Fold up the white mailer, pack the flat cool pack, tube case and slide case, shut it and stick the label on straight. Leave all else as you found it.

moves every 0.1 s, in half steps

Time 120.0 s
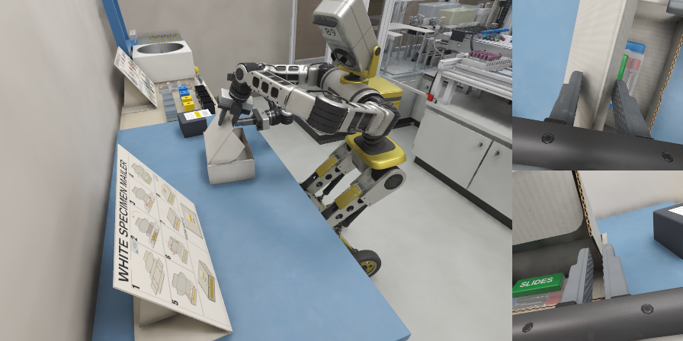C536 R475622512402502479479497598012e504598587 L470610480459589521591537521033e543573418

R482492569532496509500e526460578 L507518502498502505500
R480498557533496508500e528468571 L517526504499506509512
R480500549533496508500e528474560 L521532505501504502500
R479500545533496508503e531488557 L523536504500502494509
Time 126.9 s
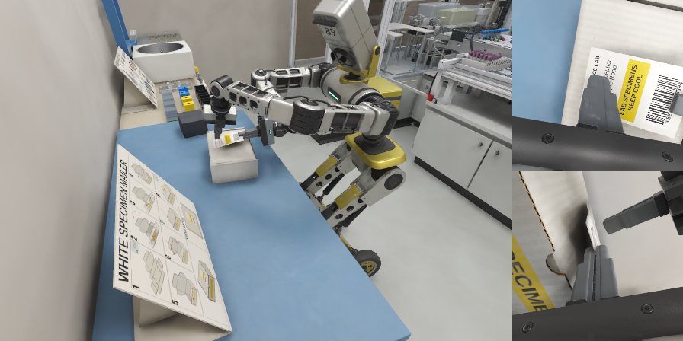C536 R481626487402512482488401498000e503598558 L461626483479595524597517519000e533581430

L500540500
R500506500 L500528500
L500514500
R500500500500500500510 L500514500
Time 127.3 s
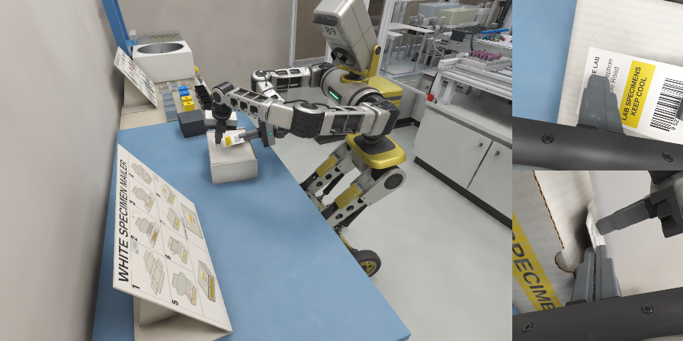C536 R481627487403513482487401497005e503599558 L461629483478594524597518519000e532583429

R500500500500500500509
R503502501
R519502503
R537498507499498498500
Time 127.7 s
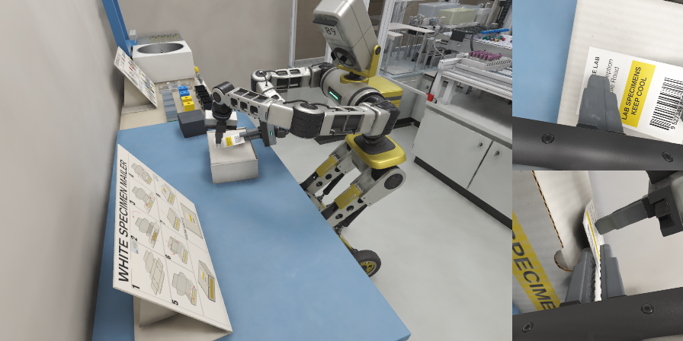C536 R483627487403513481487401497008e503599558 L461629483478595524597517519000e532583429

R546492512499486498500
R536482520501476497518
R514462542505474490500e498450587
R493446559506478483527 L497510499
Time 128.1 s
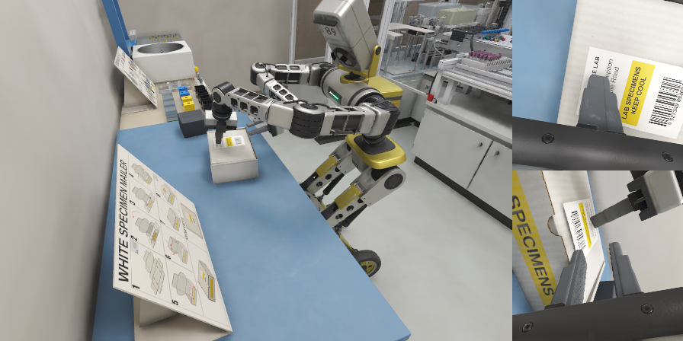C536 R489620495408519466482402493037e502593568 L461629483478595525597517519000e532583429

R478446569508486477500 L499498498
R469454574510490477509 L506486500
R462462579510494477500 L539488506
R459468583509496475508 L568498514e527482459
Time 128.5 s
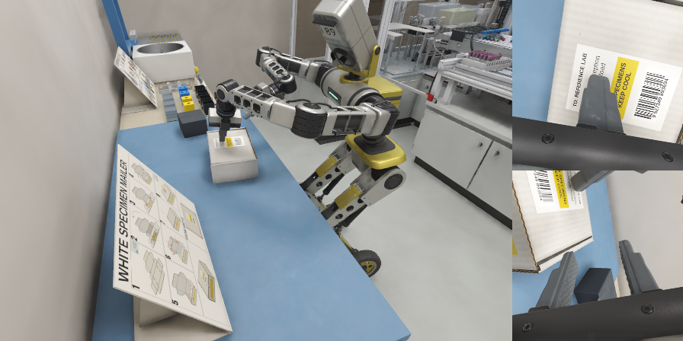C536 R482611512416538462465408484054e510584599 L467628484479595524597517519000e534582427

R463472586510496477500 L549514509
R467476590508498482506e572492596 L516520502
R473482595507500484500 L502516499
R478486592505500490500 L500508500
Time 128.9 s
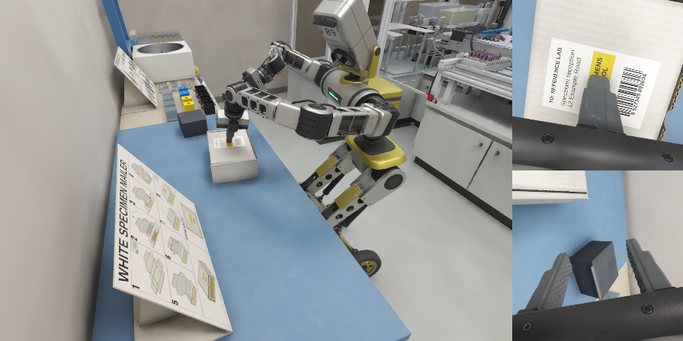C536 R475606532422551463454414478060e525583621 L471630485478594524597518519000e536581423

R488492556502500495500 L502496499
R496498517 L509484501
L540486508
L565500513
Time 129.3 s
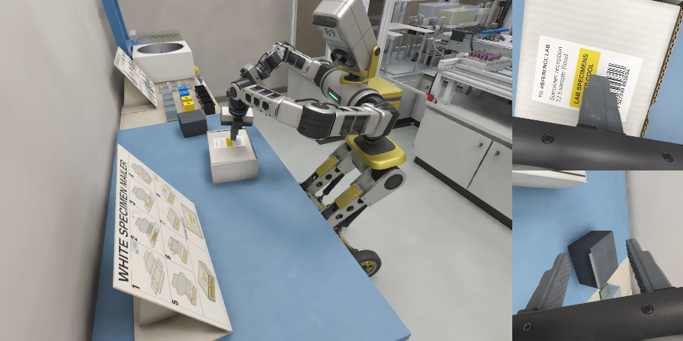C536 R474605537423553464452415478060e531585627 L478628486479595524597517519000e538580422

L546514508
R500502500 L514522503
L501516502
L502502499
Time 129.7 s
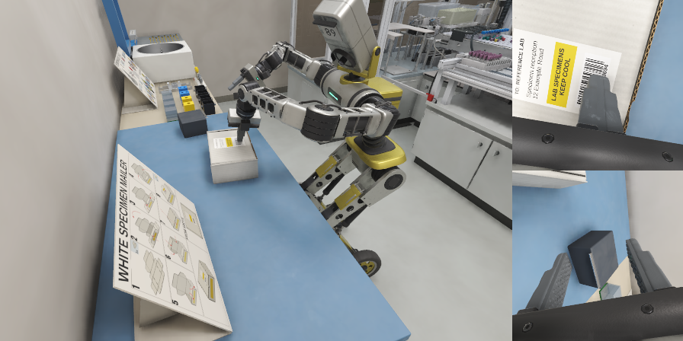C536 R474605537423553464453415478060e531585627 L481630487478595524597518519000e540580419

L505470491
L509438479500498500512
L516434457504492499500
L525452437509486494524
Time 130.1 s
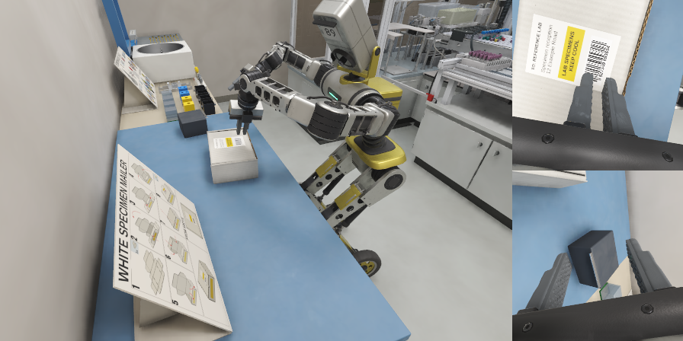C536 R474605537423553464452415478060e531585627 L484619480478594525596516523023e544576415

L531468419510484494500e556498441
L534476411510484494512e566504438
L534478407510482494500e569510441
L536480406510482494512
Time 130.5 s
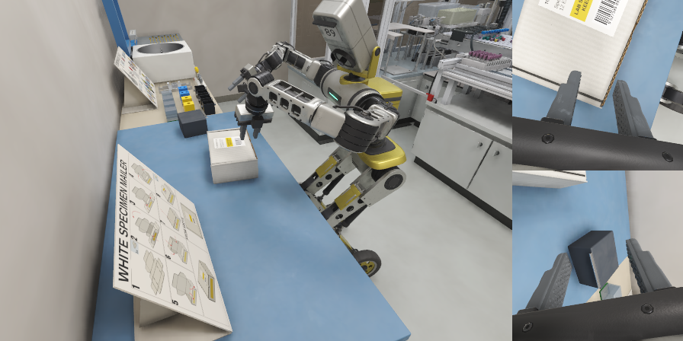C536 R474605537423553464452415478060e531585627 L492613460479593530592509537047e558577402

L536480406510484494500
L536480406510484494512
L534482407510482494500
L533482414510484494500
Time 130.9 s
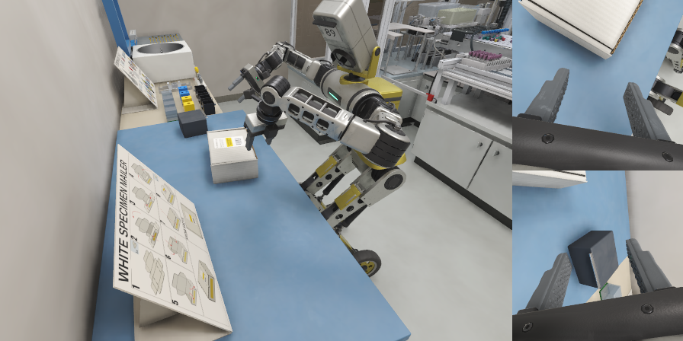C536 R474605537423553464452415478060e531585627 L500609439478591536587502549060e573582393

L520490447505490496500
hold
L498500501
hold
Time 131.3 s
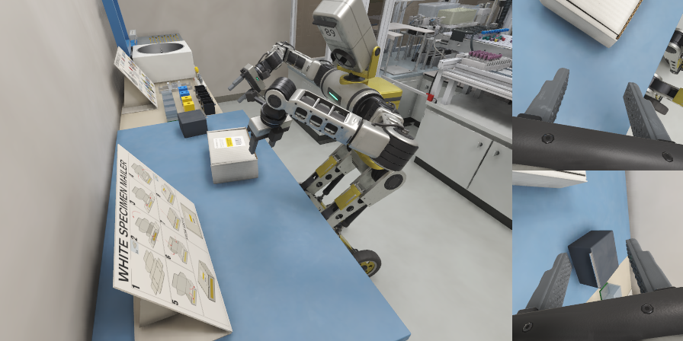C536 R474605537423553464452415478060e531585627 L502608435478591536586500552060e577583391

L500500500
hold
hold
hold
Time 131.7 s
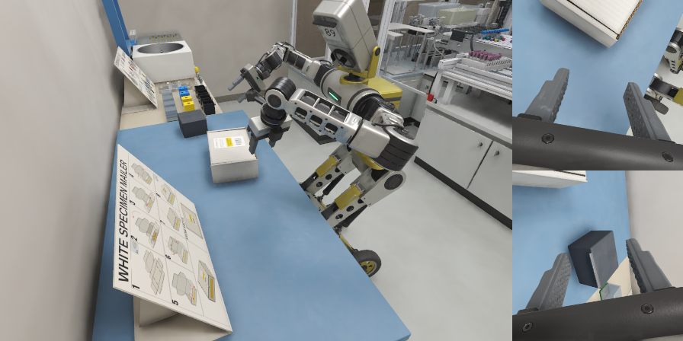C536 R474605537423553464452415478060e531585627 L502608435478591536586500552060e577583391

hold
hold
hold
hold
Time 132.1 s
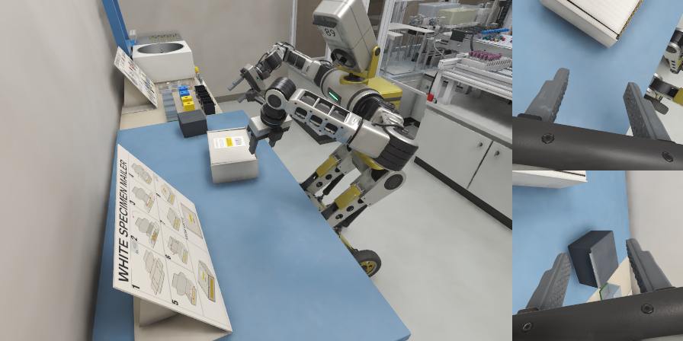C536 R474605537423553464452415478060e531585627 L502608435478591536586500552060e577583391

done
